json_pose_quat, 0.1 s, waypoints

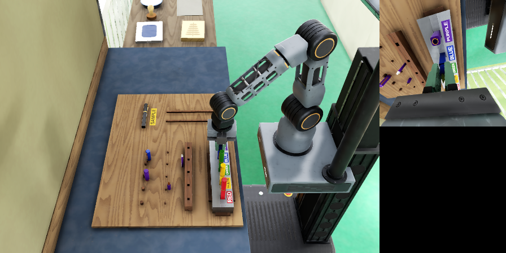R 364 123 125, 0 0 -100, -100 5 0, 12. Base. Camera 466 934 1088, 0 -68 -73, -100 0 -1
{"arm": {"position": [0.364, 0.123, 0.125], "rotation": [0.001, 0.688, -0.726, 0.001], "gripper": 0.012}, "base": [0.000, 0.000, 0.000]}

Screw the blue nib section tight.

{"arm": {"position": [0.365, 0.123, 0.126], "rotation": [0.000, 0.532, -0.847, 0.002], "gripper": 0.022}}
